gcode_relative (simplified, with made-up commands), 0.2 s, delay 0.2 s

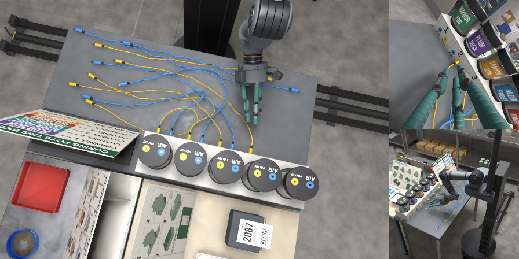R 492 239 99, 82 25 -52, 49 17 86, 26. Base. Camera 773 46 1058, -20 -1 -98, -19 98 3

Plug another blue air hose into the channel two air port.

G91 G1 X-17.8 Y-8.1 Z0.1 A0.6 B0.1 C7.9 S25.7
